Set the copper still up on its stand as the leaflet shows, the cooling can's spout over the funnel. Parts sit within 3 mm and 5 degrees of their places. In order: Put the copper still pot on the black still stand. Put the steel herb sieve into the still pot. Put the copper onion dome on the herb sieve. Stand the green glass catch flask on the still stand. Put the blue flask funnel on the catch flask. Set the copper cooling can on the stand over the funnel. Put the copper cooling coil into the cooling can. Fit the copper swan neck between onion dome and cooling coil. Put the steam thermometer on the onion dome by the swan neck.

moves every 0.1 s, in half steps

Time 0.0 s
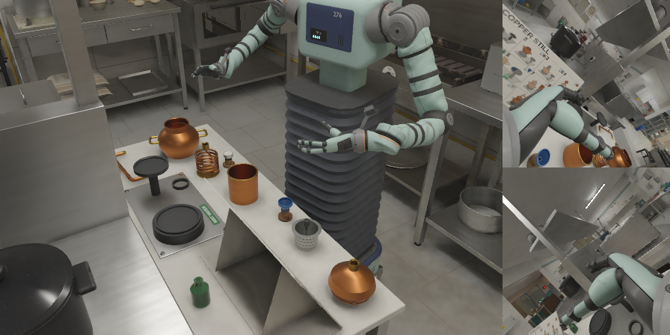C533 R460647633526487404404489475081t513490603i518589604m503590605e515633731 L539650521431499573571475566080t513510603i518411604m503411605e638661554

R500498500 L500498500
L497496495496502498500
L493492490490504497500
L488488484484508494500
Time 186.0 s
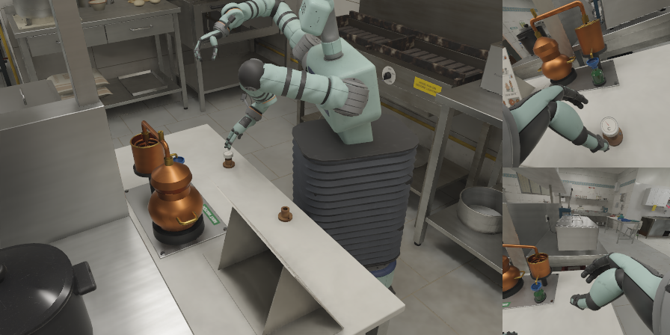C533 R457639658498575434400497500034t512516605i518562605m503562605e528616745 L479706614465591521551500586070t512502605i518419606m503420605e501624567

R510496532498502494500
hold
hold
R503496498502500499500
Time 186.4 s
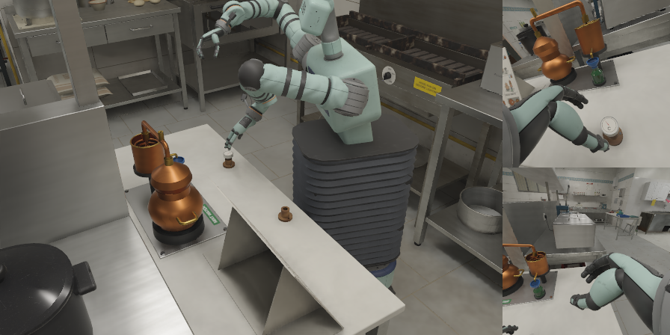C533 R458639662499574433400500501034t512516605i518562605m503562605e531618747 L479707614465591521551500586070t512502605i518419606m503420605e501624567

R503496498
L502496499
hold
hold
R501498494 L502498496
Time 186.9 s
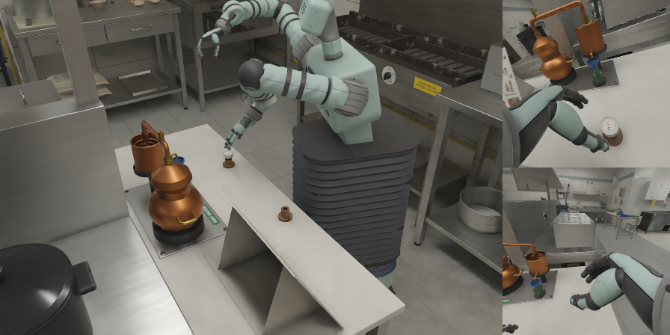C533 R458639662500574433400500501034t512516605i518562605m503562605e530618747 L479707614465591521551500586070t512502605i518419606m503420605e501624567

hold
R502496496
hold
L502496499
Lt501501500m500501500
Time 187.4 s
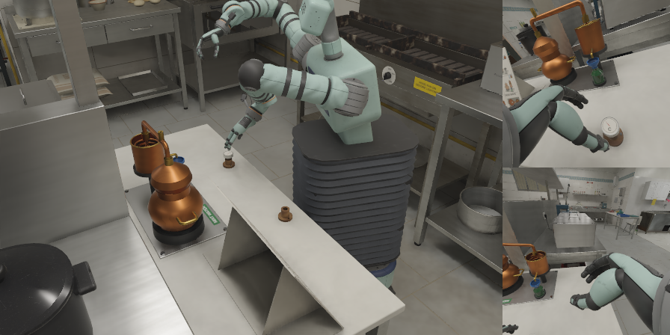C533 R457639662500574433400500501034t512516605i518562605m503562605e530618746 L479707614465591521551500586070t512502605i518419606m503420605e501624567

L497506500t501496500i500504500m500505500
L492520503
L487532506t500496500i500504500m500505500e497516524
L484540509t500496500i500504500m500504500e497520527
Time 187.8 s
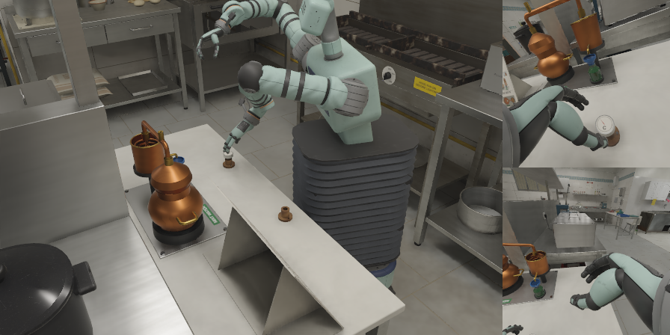C533 R457639662500574433400500501034t512516605i518562605m503562605e530618746 L477711614465591521551500586062t513498605i518423606m503424605e500626570

L487538509t500496500i500504500
L489534508i500502500
L491526504t500499500i500501500
L494518502t500497500i500502500m500501500
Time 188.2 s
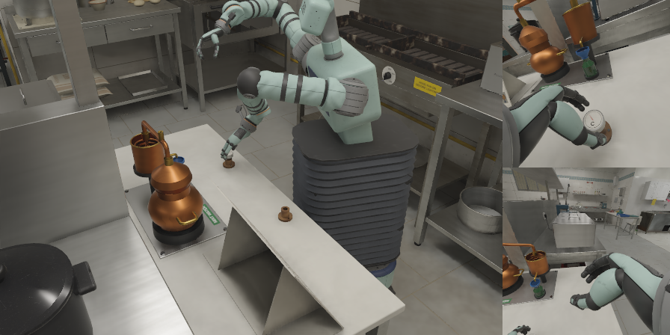C533 R457639662500574433400500501034t512516605i518562605m503562605e530618746 L473720616465591521551500586055t513495605i518426606m503427605e499632573

L497510502t500491500i500506500m500503500
Lt500498500i500501500m500501500
L502498499t500502500i500499500m500499500
L503498498500498500500
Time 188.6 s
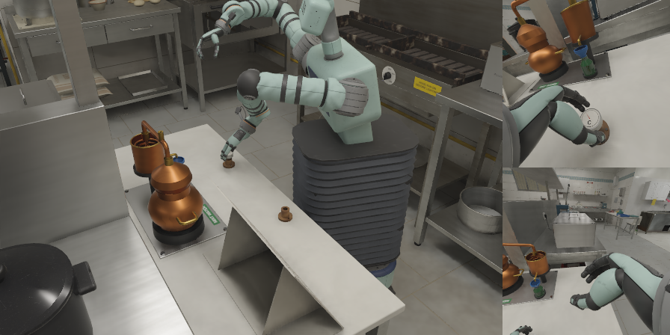C533 R458639662500574433400500501034t512516605i518562605m503562605e530618746 L473721617465591521551500586052t513492605i518428606m503428605e499634574

hold
L502496499t500501500m500501500
Lt500497500i500504500m500505500
hold
Li500504500m500505500
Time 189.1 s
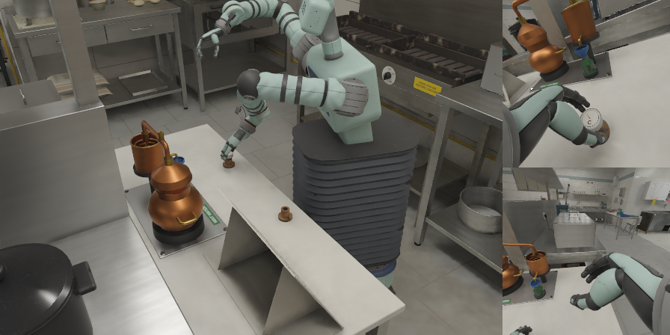C533 R457639662500574433400500501034t512516605i518562605m503562605e530618746 L473721617465591520551500586049t513492605i518430606m504431605e499634574

Lt500497500i500504500m500505500
Lt500497500i500505500m500505500
Lt500496500i500505500m500505500
Lt500496500i500505500m500505500
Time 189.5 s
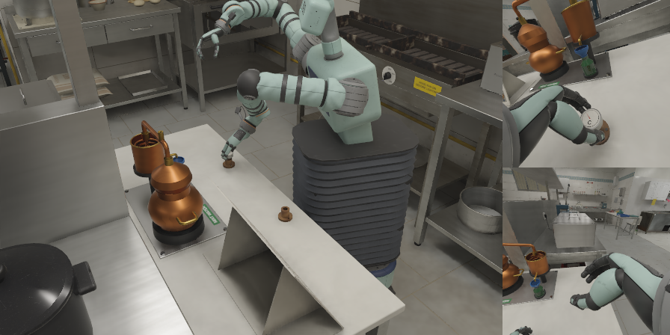C533 R457639662500574433400500501034t512516605i518562605m503562605e530618746 L473721617465591520551500586041t513489605i518435606m504436605e499634574

Lt500496500i500506500m500505500
Lt500495500i500506500m500505500
Li500506500m500502500
Lt500498500i500502500
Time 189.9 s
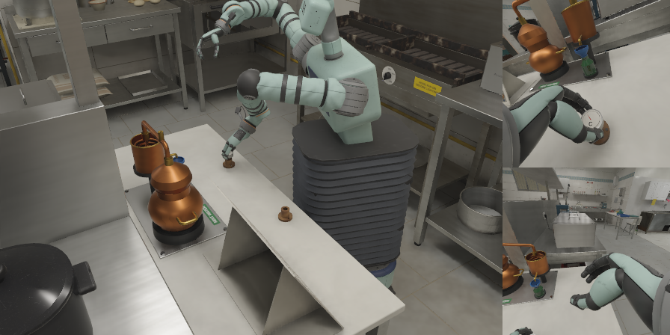C533 R457639662500574433400500501034t512516605i518562605m503562605e530618746 L473721617465591520551500586034t513487605i518441606m504440605e499634574

Lt500493499i500504499
Lt500489498i499506498m500503499
Lt500488498i499507498
L502488499t501488498i499509498m500506499
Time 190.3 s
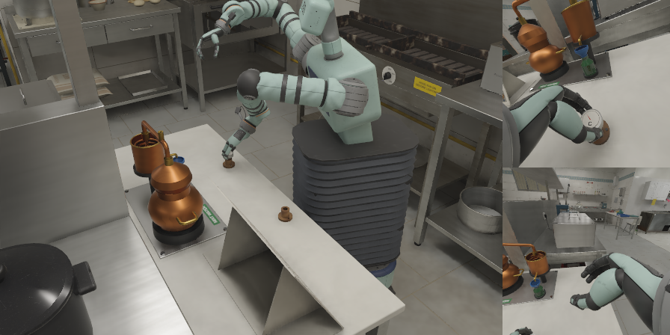C533 R457639662500574433400500501034t512516605i518562605m503562605e530618746 L473721617465591520551500586032t513485605i517441605m503440605e499634574

L502472499i500509498
L500456497
L501444494
L495434482
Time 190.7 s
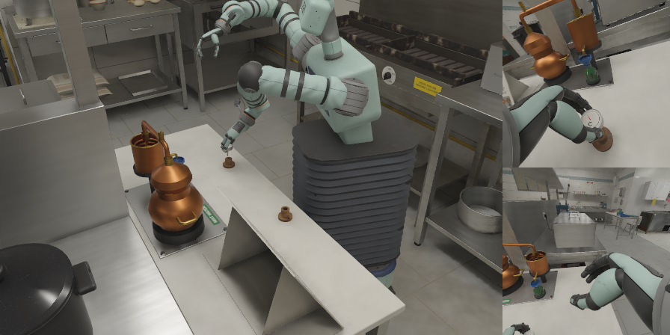C533 R457639662500574433400500501034t512516605i518562605m503562605e530618746 L472711616465591520551500586032t513486605i518441605m503441606e500627572

L487428465
L476426446
L470430433
L468432427
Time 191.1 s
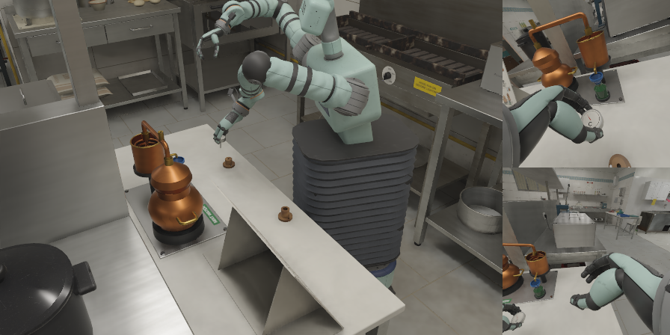C533 R457639662500574433400500501034t512516605i518562605m503562605e530618746 L467696604465591521551500586032t513486605i518441605m503441606e504615559

L467430425
L467430425
L467432425
L467432425
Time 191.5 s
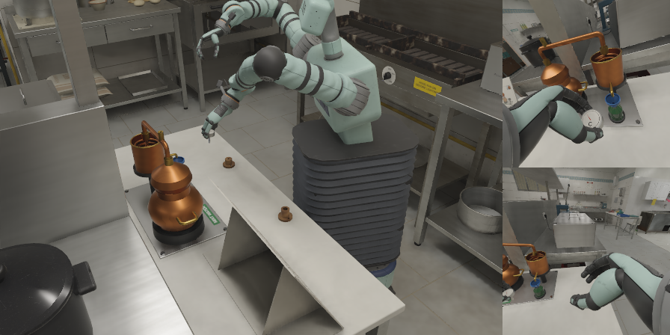C533 R458639662500574433400500501034t512516605i518562605m503562605e530618746 L459681587465591521551500586032t513486605i518441605m503441606e512606542

L467430425
L467430425
L467432425
L467430425
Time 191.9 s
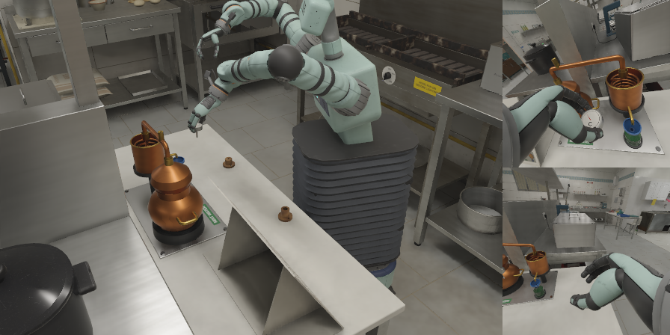C533 R458639662500574433400500501034t512516605i518562605m503562605e530618746 L451666571465591521551500586032t513486605i518441605m503441606e522602529

L467430425
L467432425
L469432424
L467430425
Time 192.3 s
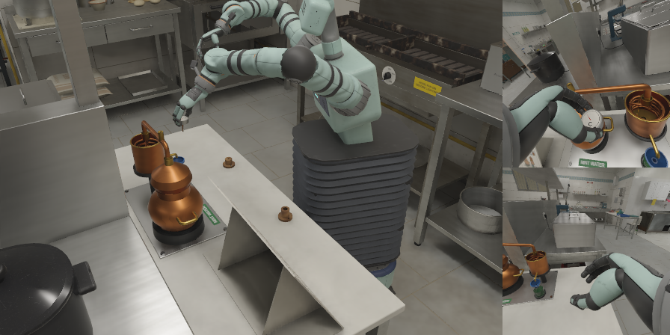C533 R457639662500574433400500501034t512516605i518562605m503562605e530618746 L444653556465592521551500586032t513486605i518441605m503441606e530600522

L468430427
L469434429
L471438430
L473450438
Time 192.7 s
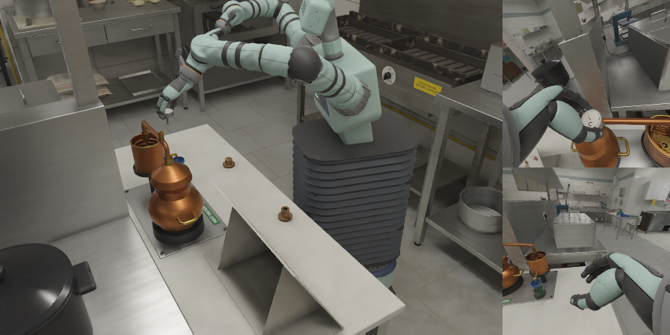C533 R458639662500574433400500501034t512516605i518562605m503562605e530618746 L436638539466592521551500586032t513486605i518441605m503441606e532600520

L476462446
L483482458
L490504475
L498512490
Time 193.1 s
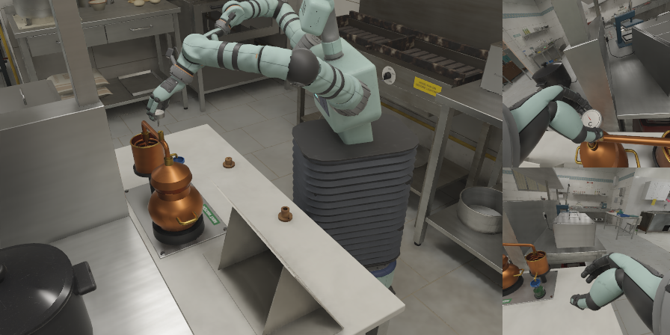C533 R457639661500574433400500501034t512516605i518562605m503562605e530618746 L432636531465592520551500586032t513486605i518441605m503441606e531601519

L502506496
hold
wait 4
L503498500
hold
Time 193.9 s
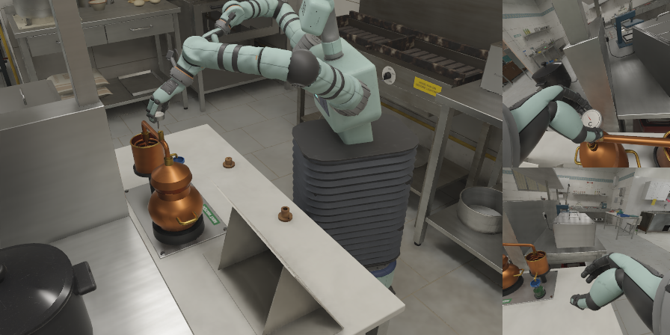C533 R457639662500574433400500501034t512516605i518562605m503562605e530618746 L432637531465591520551500586032t513486605i518441605m503441606e531602519

hold
L503498500500500497500
L502498499499500496500
L503500498499500496500
L503502498501500494500
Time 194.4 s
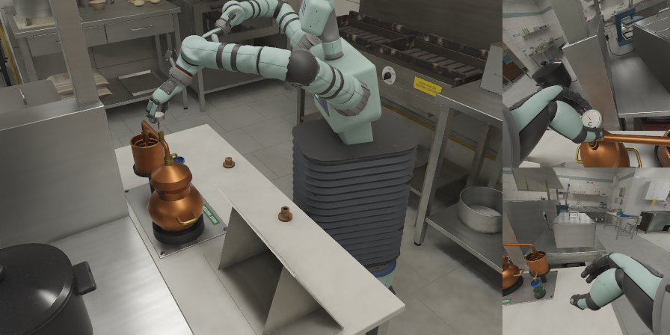C533 R457639662500574433400500501034t512516605i518562605m503562605e530618746 L432637531467592520551499586032t513486605i518441605m503441606e531602520

L503500498501500494500
L500500497499500496500
L502502499
L503504500
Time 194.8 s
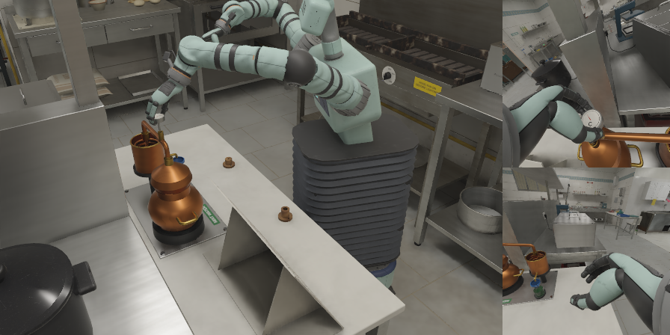C533 R458639662500574433400500501034t512516605i518562605m503562605e530618746 L432638530471593520551497586032t513486605i518441605m503441606e529602521

L504504499500500500500t500488498i499508499m501505498
L504504499
L502504499
L502502499
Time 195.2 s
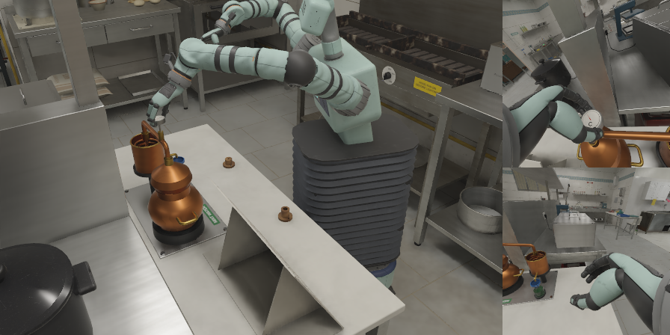C533 R458639662500574433400500501034t512516605i518562605m503562605e530618746 L432640530471594520551497586032t513486605i518441606m504441605e529603520

hold
L504498499
hold
hold
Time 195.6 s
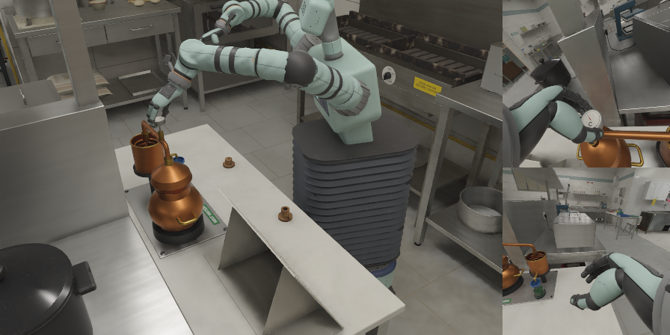C533 R457639662500574433400500501034t512516605i518562605m503562605e530618746 L432640530471594520551497586032t513486605i518442606m504441605e529603520

hold
L503502500
L503506500
L503508498
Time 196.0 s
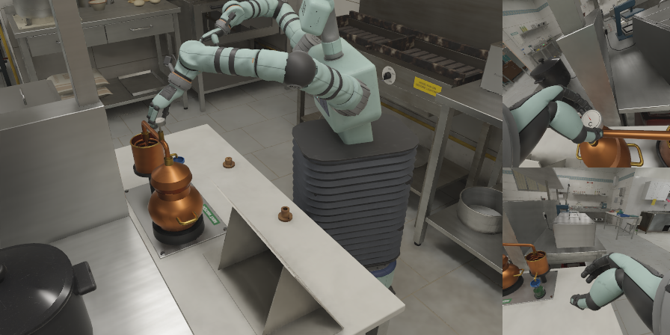C533 R457639662500574433400500501034t512516605i518562605m503562605e530618746 L432641530471594520551497586032t513486605i518442606m504441605e529603520

L503508498
L503508500501500502500
L503508500
L503506498
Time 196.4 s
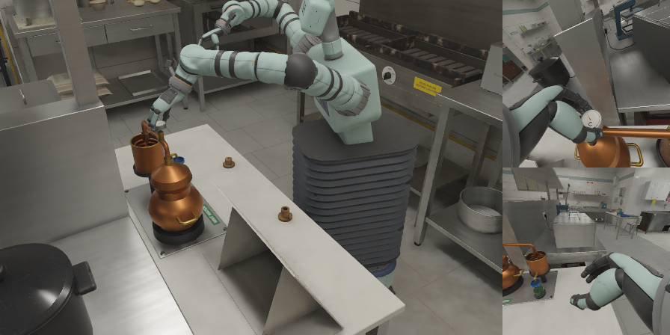C533 R458639662500574433400500501034t512516605i518562605m503562605e530618746 L432644530470593521551497586032t513486605i518442606m504441605e529604519

hold
hold
L503498500
hold
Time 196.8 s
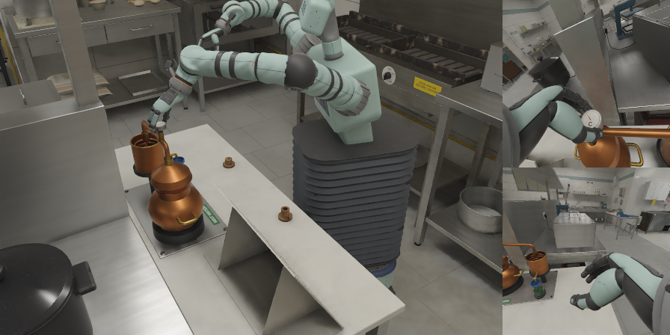C533 R458639662500574433400500501034t512516605i518562605m503562605e530618746 L432644530470593521551497586032t513486605i518442606m504441605e529604519

Lt501491499i500506499m500504499
Lt500497500i500502500m500501500
Lt500501500i500499500m500499500
Lt500501500i500499500m500499500
Lt500502500i500498500m500498500
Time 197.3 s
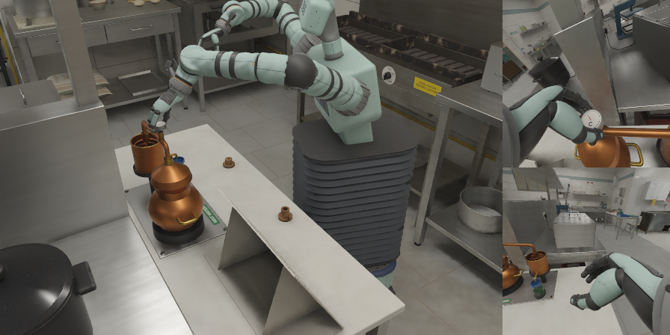C533 R458639662500574433400500501034t512516605i518562605m503562605e530618746 L432644530470593521551497586035t513488605i518440606m504440606e529604519

Lt500502500i500498500m500497500
Lt500505500i500493500m500493500
Lt500509500i500487499m500488500
Lt500507500
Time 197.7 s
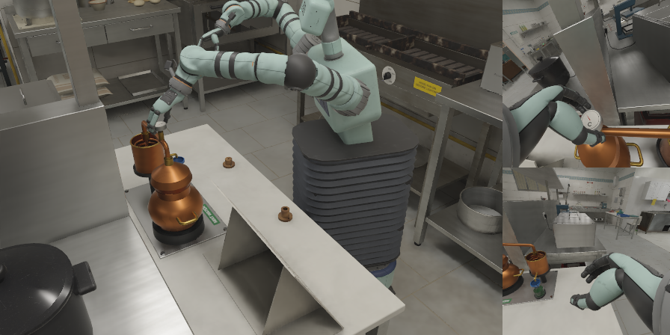C533 R457639662500574433400500501034t512516605i518562605m503562605e530618746 L432645530470593521551497586050t513494605i518431606m504431606e529604519

Lt500503499i500493499
L504494499
L506480498
L509464496
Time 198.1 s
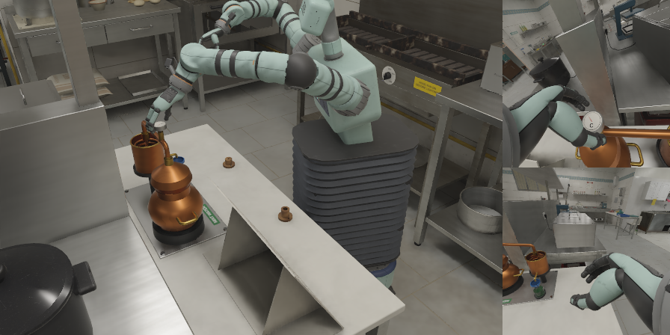C533 R457639661500574433400500501034t512516605i518562605m503562605e530618746 L432642530470593521551497586055t513495604i518427605m504427606e530604519

L514446492
L528438490
L558452486500500503500
L588474482
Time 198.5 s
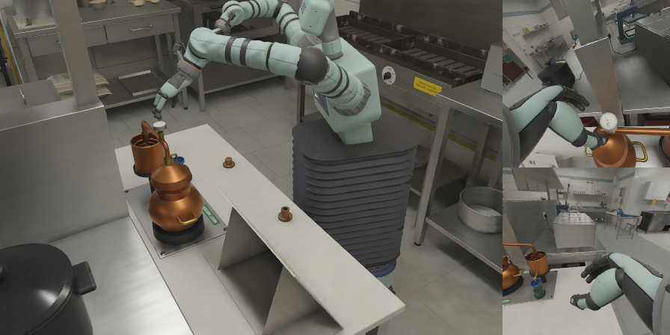C533 R457639662500574433400500501034t512516605i518562605m503562605e530618746 L441632528469593520551498586055t513495604i518427605m504427606e537600517

L604488478500502503500
L606496477501502504500
L597500481
L583500486500500500500
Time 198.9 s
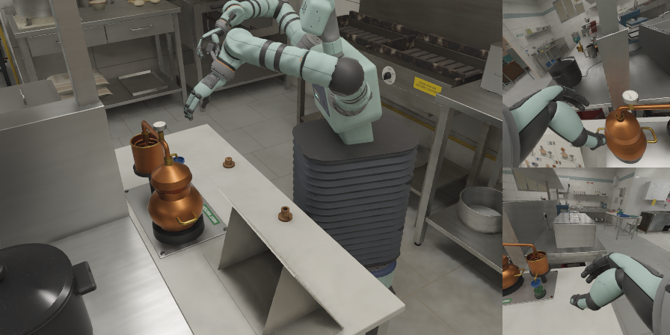C533 R458639661500574433400500501034t512516605i518562605m503562605e530618746 L463631523466592521551500586055t513495604i518427605m504427606e556603505

L565500488500500500500
L549498493500500500500
L529498497
hold
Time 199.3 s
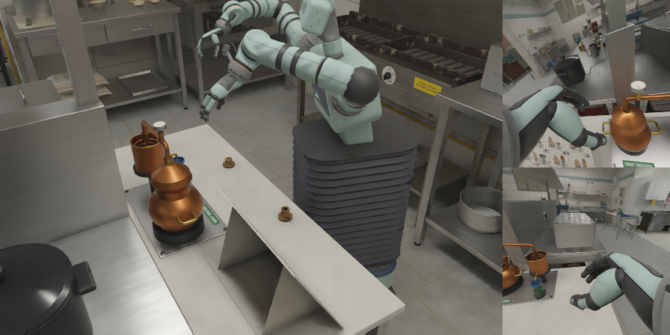C533 R458639661500574433400500501034t512516605i518562605m503562605e530618746 L471631522465591520551500586055t513495604i518427605m504427606e565607500

hold
hold
hold
hold
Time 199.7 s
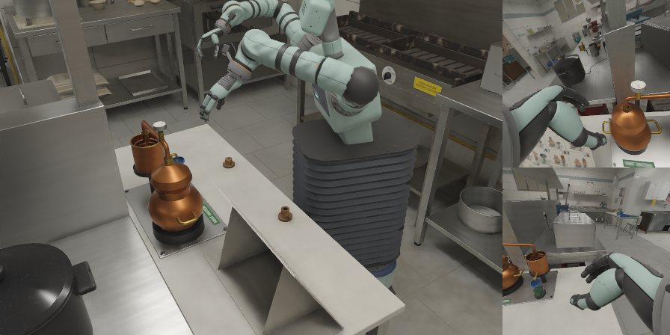C533 R457639661500574433400500501034t512516605i518562605m503562605e530618746 L471631522466592521551500586055t513495604i518427605m504427606e565607500

hold
hold
hold
hold
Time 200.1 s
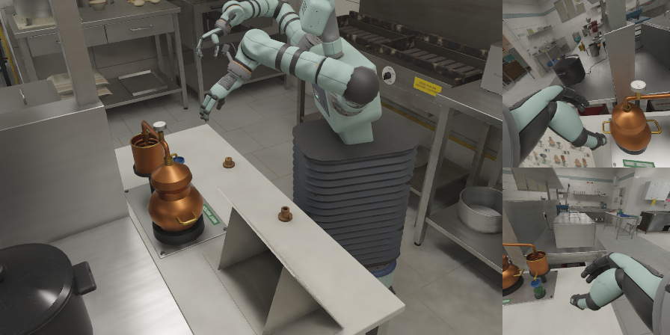C533 R458639661500574433400500501034t512516605i518562605m503562605e530618746 L471631522466592521551500586055t513495604i518427605m504427606e565607500

done
